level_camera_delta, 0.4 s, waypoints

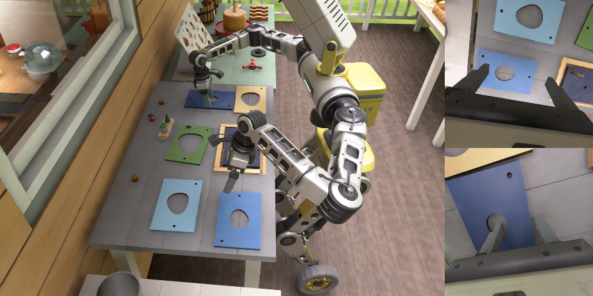R -71 924 1340, 20 98 -2, -12 0 -99, 59. L 10 781 742, -28 96 3, 11 0 99, 110. Base. Camera 956, -1 67 74, 100 2 0

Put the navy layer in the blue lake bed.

R500516500 B500500500
